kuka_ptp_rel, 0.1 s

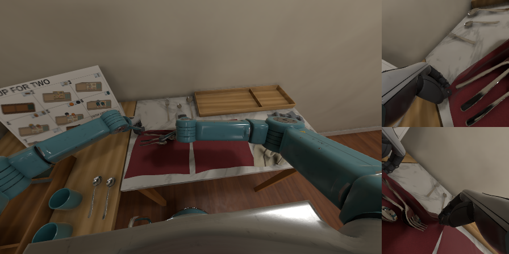R joints 62 17 -85 101 9 -85 85, 504 -11 911, 21 0 -98, 98 0 21, 0, tips 12 42 125, 21 49 125, 5 52 126. L joints 57 41 -73 93 33 -62 59, 540 208 855, -6 0 -100, -100 0 6, 0, tips 15 -43 122, 20 -55 124, 4 -51 122. Torso joints 354. Base. Camera 126 -10 1402, 60 -8 -79, -13 -99 0

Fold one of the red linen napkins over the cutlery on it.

L: PTP_REL {A1 -0.08, A2 0.21, A3 0.08, A4 0.71, A5 -0.54, A6 -0.17, A7 0.47}
